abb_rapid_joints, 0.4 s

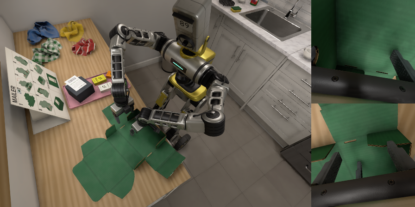R joints 120 6 -127 80 -48 64 140, 475 -10 80, -2 7 -100, -100 -6 2, 86. L joints 108 30 -119 100 -68 56 153, 437 71 19, -2 -25 -97, 100 5 -4, 109. Torso joints 358. Base. Camera 700 410 864, -43 -39 -81, -75 66 7
T_ROB_R: MoveAbsJ [119.5,6.1,-127.4,79.6,-48.0,64.4,140.3], vmax, fine, tool0;
T_ROB_R: g_MoveTo 85.8;
T_ROB_L: MoveAbsJ [107.7,29.7,-119.3,100.0,-68.3,55.9,152.9], vmax, fine, tool0;
T_ROB_L: g_MoveTo 109.4;
Set_torso [358.4];
Set_base [0.0,0.0,0.0];

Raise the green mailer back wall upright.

T_ROB_R: MoveAbsJ [121.0,6.1,-126.5,78.0,-47.4,66.6,139.5], vmax, fine, tool0;
T_ROB_R: g_MoveTo 85.7;
T_ROB_L: MoveAbsJ [106.5,29.3,-119.7,99.1,-68.2,55.7,152.2], vmax, fine, tool0;
T_ROB_L: g_MoveTo 110.0;
Set_torso [357.4];
Set_base [-0.1,0.0,0.0];
